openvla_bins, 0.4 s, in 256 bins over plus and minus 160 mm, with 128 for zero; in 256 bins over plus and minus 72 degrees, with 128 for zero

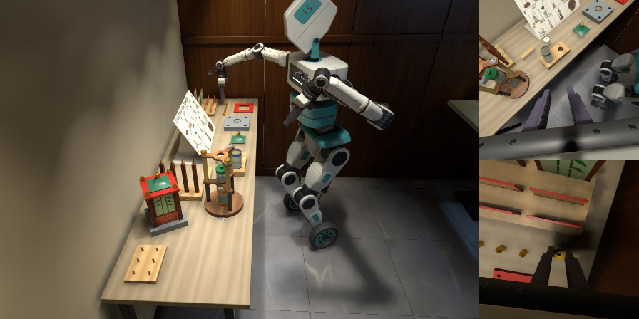R -124 -450 2486, 3 83 56, 1 -56 83, 25. L 220 -168 1471, -35 55 76, 65 -44 62, 36. Base. Camera 1060, -3 -83 -56

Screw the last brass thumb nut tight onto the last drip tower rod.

128 124 58 128 111 116 20 128 128 128 128 128 128 72 128 128 128
